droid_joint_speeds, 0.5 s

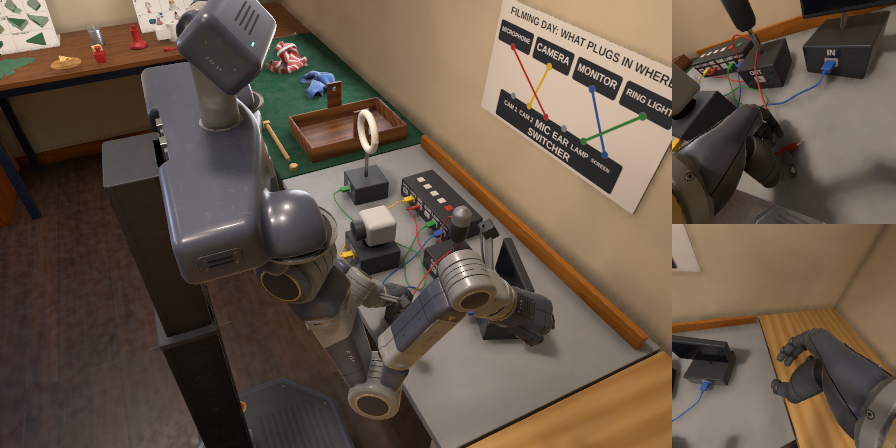R joints 42 32 -10 123 25 -111 30, 443 -331 317, 24 35 -90, 82 -57 0, 29, tips 15 25 124, 23 69 126, 6 69 125, -10 40 66, -21 39 60. L joints -16 14 -55 82 -29 -87 111, 376 -67 16, 16 -22 -96, -82 -57 0, 12, tips 17 -27 106, 18 -66 107, 6 -44 75, -10 -40 66, -22 -39 59. Torso joints 686. Base. Camera -36 -707 1011, 26 70 -67, 93 -36 -1

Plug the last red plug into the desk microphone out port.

[0.00, 0.00, 0.00, 0.00, 0.00, 0.00, 0.00, 0.70, 0.000, 0.000, 0.000, 0.000, 0.000, 0.000, 0.000, 0.000, 0.000, 0.000, 0.000, 0.000, 0.000, 0.000, 0.000, -0.02, 0.00, 0.00, -0.12, -0.01, 0.09, 0.07, 0.87, 0.000, 0.000, 0.000, 0.000, 0.000, 0.000, 0.000, 0.000, 0.000, 0.000, 0.000, 0.000, 0.000, 0.000, 0.000, 0.000, 0.000, 0.000, 0.000]
